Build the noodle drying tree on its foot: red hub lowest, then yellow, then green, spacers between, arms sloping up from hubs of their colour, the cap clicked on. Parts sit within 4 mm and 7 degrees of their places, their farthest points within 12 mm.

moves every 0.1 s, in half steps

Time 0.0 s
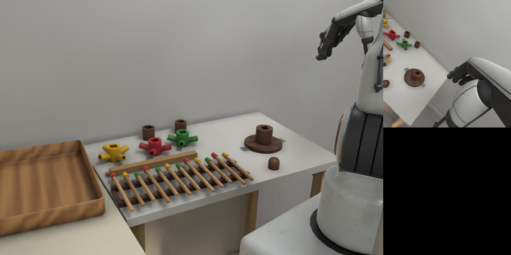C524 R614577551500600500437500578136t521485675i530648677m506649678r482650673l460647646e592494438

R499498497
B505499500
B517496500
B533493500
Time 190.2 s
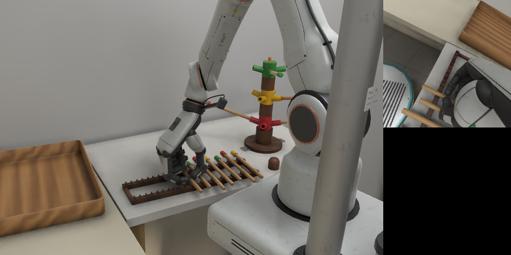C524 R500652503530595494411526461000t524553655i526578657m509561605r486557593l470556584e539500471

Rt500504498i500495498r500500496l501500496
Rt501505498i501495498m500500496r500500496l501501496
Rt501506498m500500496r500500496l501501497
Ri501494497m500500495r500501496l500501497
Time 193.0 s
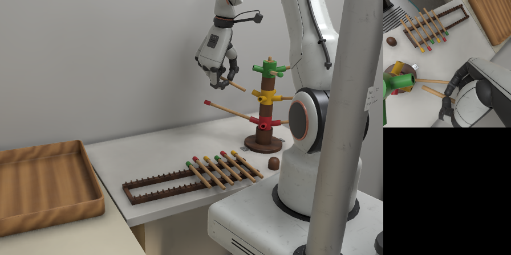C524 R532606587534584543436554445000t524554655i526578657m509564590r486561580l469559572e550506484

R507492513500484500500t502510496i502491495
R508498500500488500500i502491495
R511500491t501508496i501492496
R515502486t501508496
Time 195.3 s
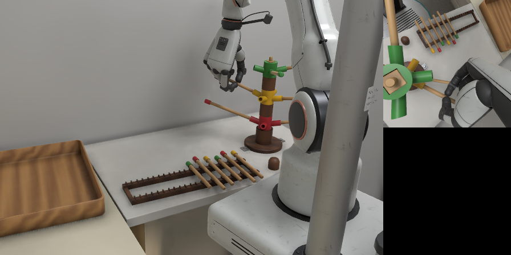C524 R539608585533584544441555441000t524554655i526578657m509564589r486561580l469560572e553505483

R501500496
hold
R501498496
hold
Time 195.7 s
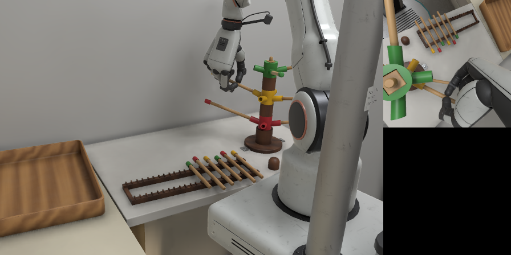C524 R539608585533583544441555441000t524554655i526578657m509564589r486561580l469560572e553504483

hold
R509500492499500502500
R514500488501500504500
R519500485503500505500
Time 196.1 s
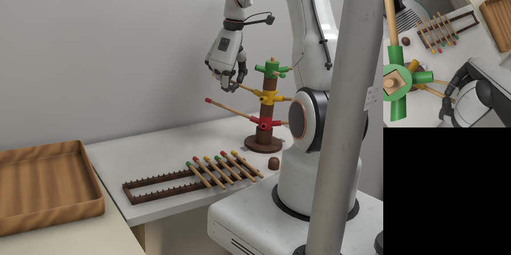C524 R540608584531584544440554441000t524554655i526578657m509564589r486561580l469560572e553504482

R522500484503498505500t503509496i502491495
R522502484503498505500
R521502486503500505500
R519502485501500504500
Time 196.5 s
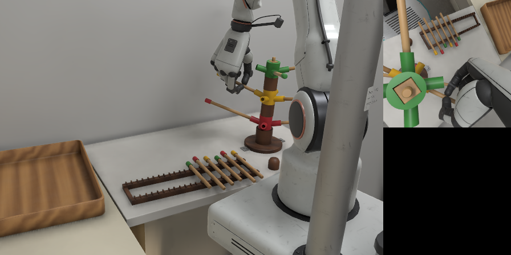C524 R544608581528584547439553442000t524554655i526578657m509564589r486561580l469560572e556501478

R517502486501500504500
R511500491
hold
hold
hold
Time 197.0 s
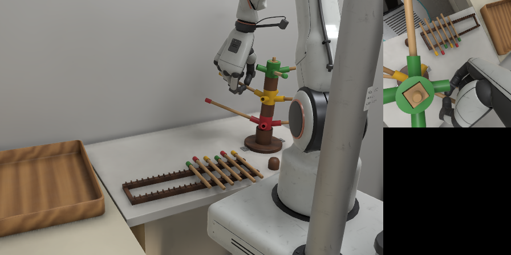C524 R546608580526584547438552442000t524554655i526578657m509564589r486561580l469560572e557500477

Rt502505498i501495497
Rt500499500i500499500
Ri500501500
Rt500498500i500502500
Rt500498500i500503500
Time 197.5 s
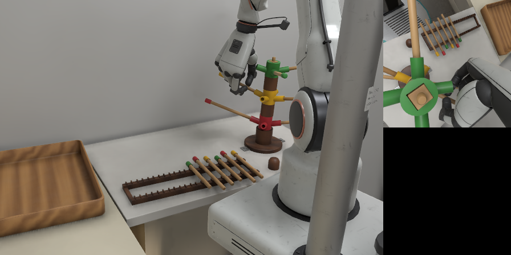C524 R547609579527584547437552442000t524553655i526579658m509564589r486561580l469560572e557500477

Rt500496500i499505500m500499502r500499501l500499501
Rt501495499i499506499m500499508r500497504l500498505
R501498498t501497499m500499508r500495506l500498504
Rm500500509r500498509l501498508
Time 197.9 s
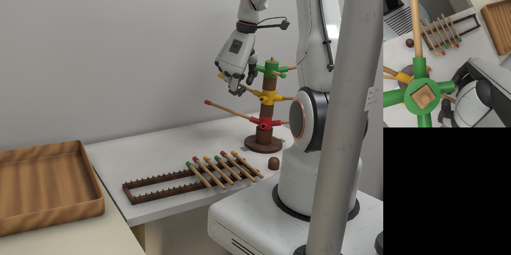C524 R546609579527584547438552442005t524548654i525585657m509563595r486558584l469558576e557500477

Rm500499508r500499507l500500505
Rm500499507r500499504l500501504
Rr500500503l500500502
Rm499500502r500500503
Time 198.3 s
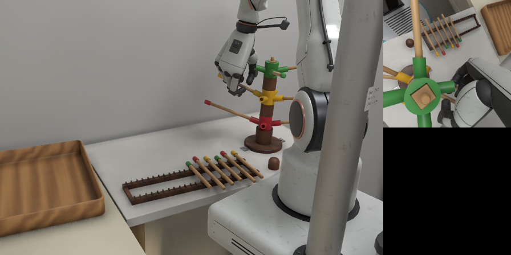C524 R546609580527584547438552442005t524548654i525586657m509561604r486556591l469558581e557500477

Rl501499501
R497490495m500500501l501499501
R491476489l501499501
R488470486l500499501
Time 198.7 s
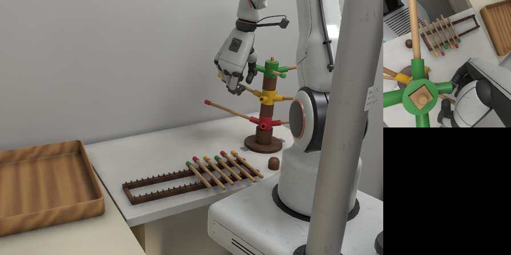C524 R545607579526584547438552442005t524548654i525586657m509561605r486557593l470556583e557499475

R489470488l500499501
R488482486501502498500
R485496481501504496500l501500501
R479512466499504497500
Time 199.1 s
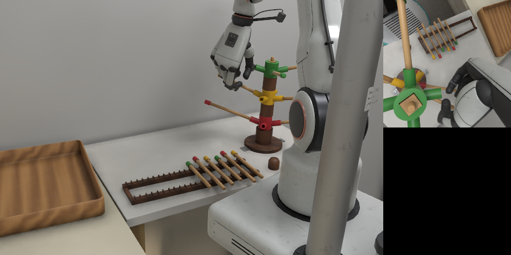C524 R543603576528584547438553443005t524548654i525586657m509561605r486557593l470555584e556497472

R470522449494504500500
R462528434491506503500
R456534419486510506500
R456540413481514507500
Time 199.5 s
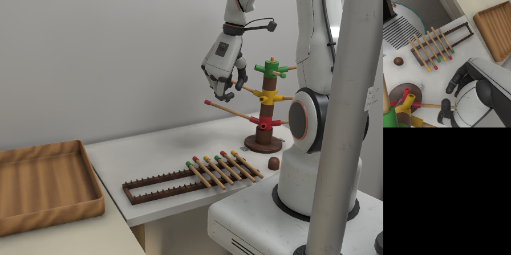C524 R534610562529587540434548443005t524548654i525586657m509561605r486557593l470556584e554495467

R456538413481516507500
R456538413481518507500
R455540409479518506500
R458540412479518506500
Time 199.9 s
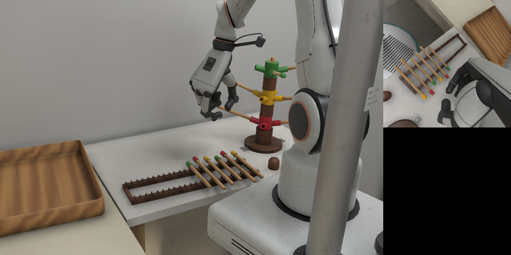C524 R524619542530593523425538446005t524548654i525586657m509561605r486557593l470556584e552494465

R459542410479518506500
R460540412482518505500
R460540412480518504500
R461538417482516503500
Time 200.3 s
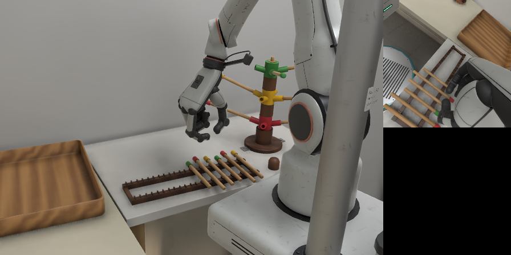C524 R515629521530595505417529452005t524548654i525586657m509561605r486557593l470556584e550494464

R464536426485514502500
R471532439487514502500
R477532451491512501500
R487534469496510499500
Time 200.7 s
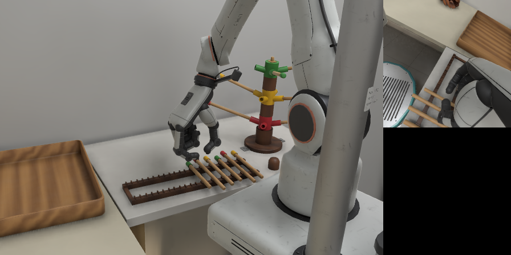C524 R508637507530595493413525458005t524548654i525586657m509561605r486557593l470556584e546495464

R494538486501506498500
R499538496
R502530501
R502518501
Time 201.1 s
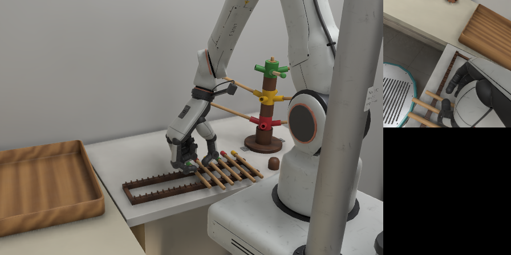C524 R507645505531595493412526461005t524548654i525586657m509561605r486557593l470556584e544497468

hold
R501500498502500501500
hold
hold
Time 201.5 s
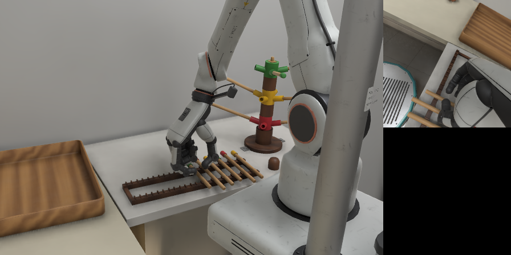C524 R507646505531595493412526461005t524548654i525586657m509561605r486557593l470556584e543498469

R503508503
R505516504502500501500
R504522501
R503520499
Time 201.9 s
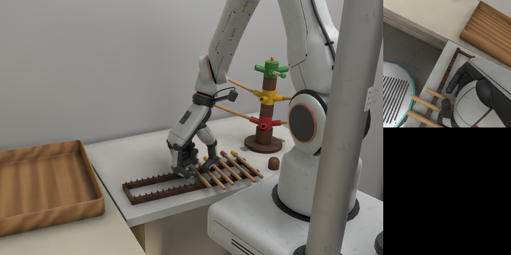C524 R508649506531595494412526461005t524548654i525586657m509561605r486557593l470556584e543499471

R503518499
R502512501
hold
R501502498
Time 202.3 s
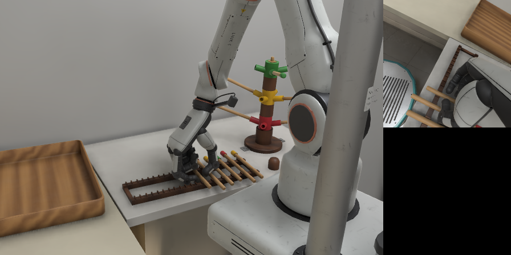C524 R508652506531595494412526461005t524548654i525586657m509561605r486557593l470556584e542500473

R501500498
hold
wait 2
Rt500505500i500495500
hold
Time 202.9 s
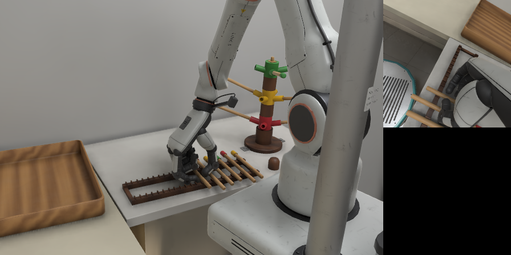C524 R508652506531595494412526461001t524550654i525584657m509561605r486557593l470556584e542500473

Ri501495500
Rt500503501i501495500
Ri501495500
Rt500503500i500495500
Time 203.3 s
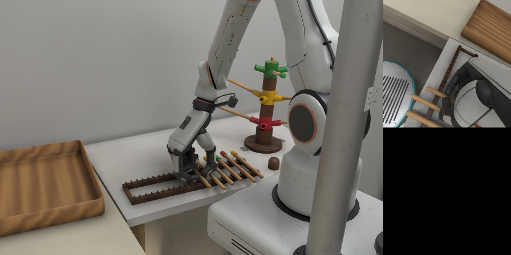C524 R508652506531595494412526461000t524553655i526579657m509561605r486557593l470556584e542500473

Rt500501498i500498498
Rt501504497i501496497m500501497r500501497l500500497
Rm500499495r500500496l501500496
Rt500503498i500497498m500500495r500500496
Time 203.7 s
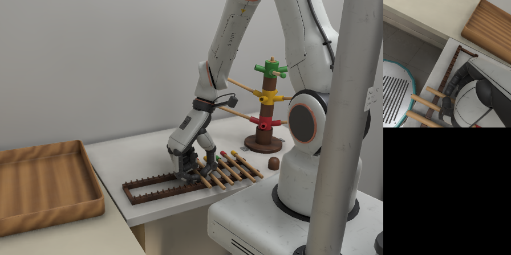C524 R508652506531595494412526461000t525553654i527578656m509561601r486557590l470556581e542500473

Rt500504498i500496498m500500495r500500496l501501496
Rt500505498i500495498m500500496r500500496
Rt501506498i501495498m500500496r499501496l500501497
Ri501494497m500501496r499501497l500501497
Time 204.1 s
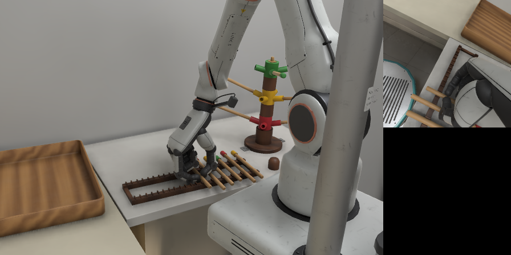C524 R508652506531595494412526461000t524553654i526578656m509561596r486557586l470557577e542500473

R502490501t501507497i501493497r499501497
R502474501t501508497m500501497r500501497l500501498
R502460501501498503500t501509496i501492496m500501497l500501498
R504450501505494504500i502492496m500501497r500502497l500501498
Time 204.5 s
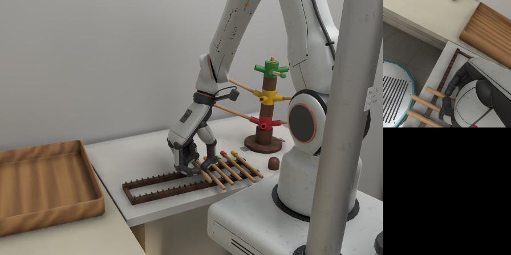C524 R508646506530595495412526460000t524554655i526578657m509563592r486558582l469558575e544498470

R509446513512490502500
R513444527519486500500
R517444541523484499500m500500498r499502498l500501499
R519442552528482498500
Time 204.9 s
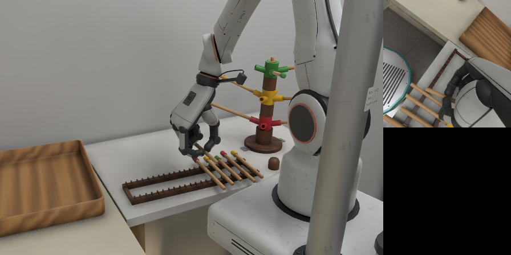C524 R511634514529595514416532456000t524554655i527578657m509564590r486561580l469560573e549492459

R522440559530480497500
R523442560531480495500
R523442560531480493500
R523440560532480491500
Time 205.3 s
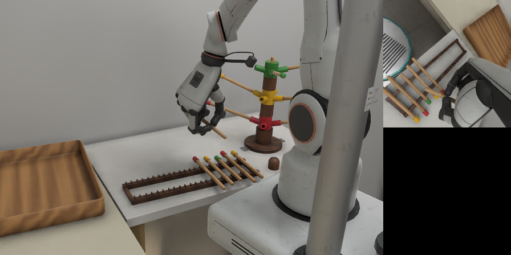C524 R516620529527588539424545452000t524554655i527578657m509564589r485561580l468560573e554488448

R523440561532482491500
R525440562533480489500
R525442560531480489500
R525440562531482489500
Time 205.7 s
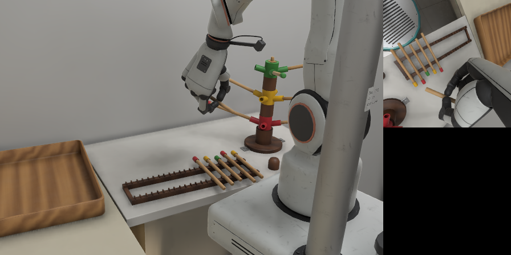C524 R521607544525574563435561455000t524554655i527578657m509564589r485561580l468560573e558487441

R525440560531482487500
R525440560531482487500
R523440560532482485500
R522444557530480484500
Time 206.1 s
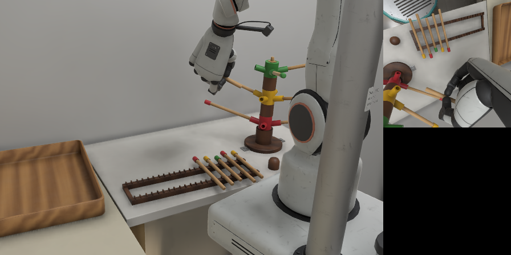C524 R526592558522555581448577462000t524554655i527578657m509564589r485561580l468560573e560486436

R522448551526480483500
R521452546525480480500
R515466532518482483500
R509480518512482483500
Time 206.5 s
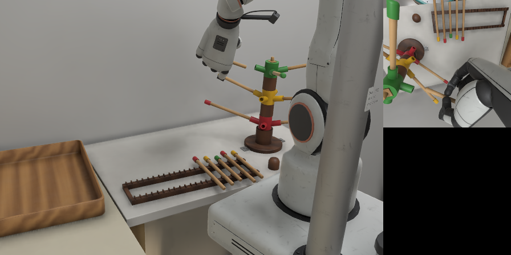C524 R529583567515539591464588468000t524554655i527578657m509564589r485561580l468560573e561486433

R510492507507486485500
R513500500503490490500
R517504499499494496500
R521506498
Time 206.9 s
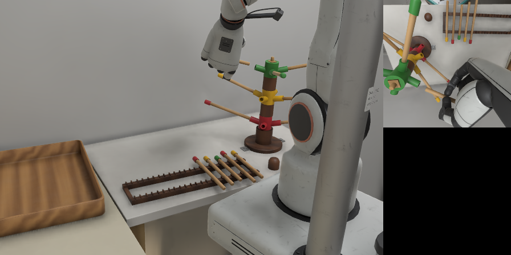C524 R532583568510537592472590467000t524554655i527578657m509564589r485561580l468560573e562486432

R519506500
hold
R503500499
R501500498501502498500
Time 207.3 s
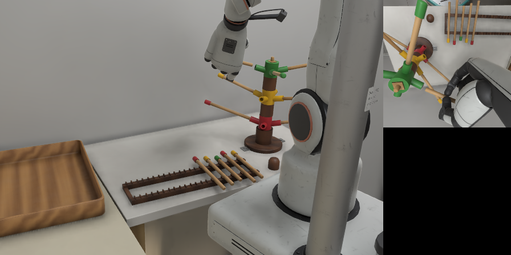C524 R534583568511537592472590467000t525554654i527578657m509564589r485561580l468560573e562486432

hold
R501500498500500500500
hold
hold
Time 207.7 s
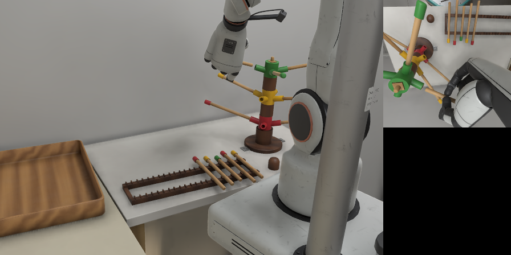C524 R534583568511537592472590467000t525554654i527578657m509564589r485561580l468560573e562486432

R502498501501502504500
R506498502500504506500
R508500502500504508500
R506500502500504508500
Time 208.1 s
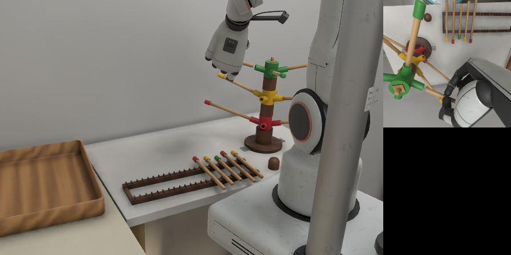C524 R535584568512537592467589468000t525554654i527578657m509564589r485561580l468560573e562486432

R506500500
R506500500
R506502500
R508502500
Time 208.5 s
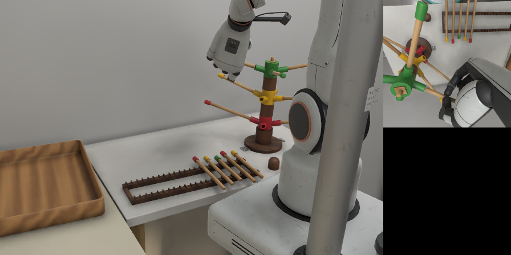C524 R536584568512538592466588468000t525554654i527578657m509564589r485561580l468560573e562486432

R509502499
R509500499
hold
hold
R503500499
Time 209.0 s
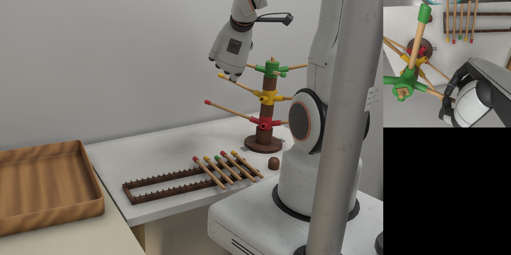C524 R537584568512538592466588468000t525554654i527578657m509564589r485561580l468560573e562486432

hold
hold
hold
R511502499
